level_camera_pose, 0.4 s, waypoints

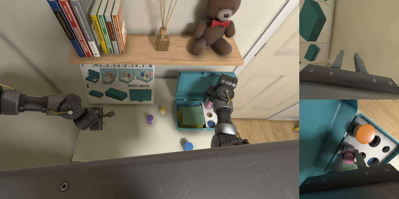R 364 751 400, 0 100 -1, 69 0 -73, 34. L -259 733 295, 0 93 37, 3 37 -93, 32. Base. Head -6 60. Camera 1619, 0 87 50, 100 0 0
R591688350500600499569500427034 L435683324500593537503537407032 B500500500 E500500

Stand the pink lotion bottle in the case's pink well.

R591690350500600500569500427028
